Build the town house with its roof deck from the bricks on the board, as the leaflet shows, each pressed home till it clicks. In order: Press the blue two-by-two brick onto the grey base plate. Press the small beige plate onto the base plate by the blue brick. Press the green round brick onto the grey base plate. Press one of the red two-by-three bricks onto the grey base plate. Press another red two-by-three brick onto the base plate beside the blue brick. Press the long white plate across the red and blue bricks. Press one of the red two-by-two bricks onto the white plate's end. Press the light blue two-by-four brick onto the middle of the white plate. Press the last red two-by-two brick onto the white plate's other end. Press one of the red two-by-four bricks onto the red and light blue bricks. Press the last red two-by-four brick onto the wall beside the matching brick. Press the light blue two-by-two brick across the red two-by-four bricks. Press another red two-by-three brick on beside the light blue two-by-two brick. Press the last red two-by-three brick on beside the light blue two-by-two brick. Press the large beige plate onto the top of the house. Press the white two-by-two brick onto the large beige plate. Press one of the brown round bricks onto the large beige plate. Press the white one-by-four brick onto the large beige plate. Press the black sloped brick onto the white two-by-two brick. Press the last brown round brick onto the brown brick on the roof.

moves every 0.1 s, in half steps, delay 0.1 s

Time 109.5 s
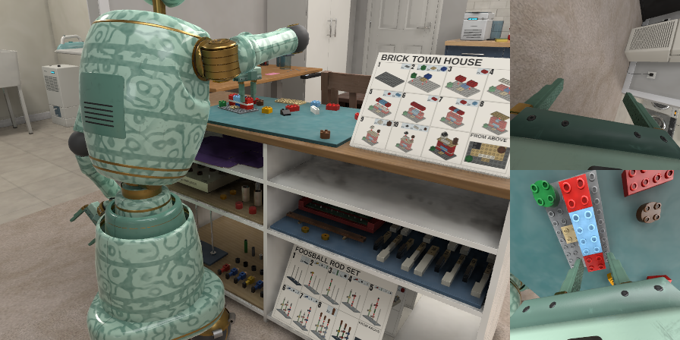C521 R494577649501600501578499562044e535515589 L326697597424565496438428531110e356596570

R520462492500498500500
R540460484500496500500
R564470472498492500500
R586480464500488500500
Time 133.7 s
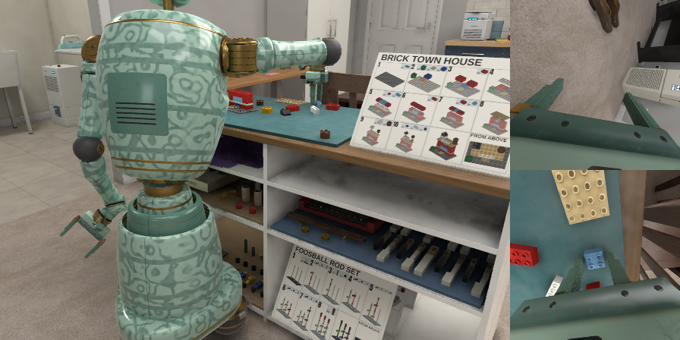C521 R566584668500600500560500580044e563526595 L330697572429565472431428510110e366596555

hold
hold
R500498498500500500460
R500498498500500500460
R500498500500500500460
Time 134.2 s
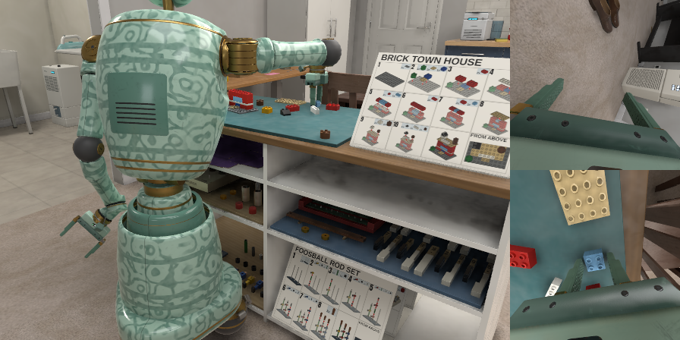C521 R566584668500600500560500580042e563527596 L329697572429565472431428510110e366596555

hold
R498496500
R494486498
R486472498
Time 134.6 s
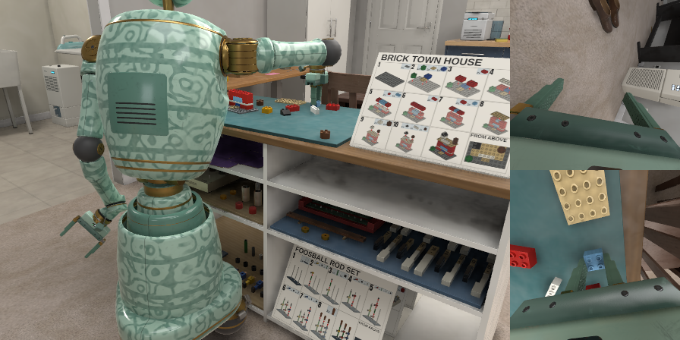C521 R566584668500600500560500580031e563526596 L329697572429565472431428510110e366596555

R464458496500502500500
R440452494500504500500
R418452492500504500500
R402454490500506502500e496466504
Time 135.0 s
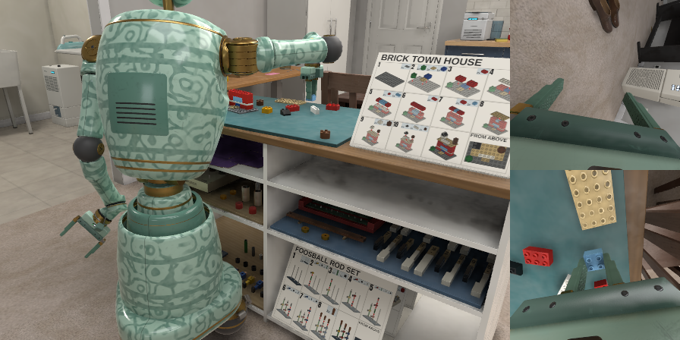C521 R559576667501600500561499579031e564523595 L330697572429565472431428510110e366596555

R394456490498510502500
R392460490498512502500
R392466490498512500500
R390470490500514500500
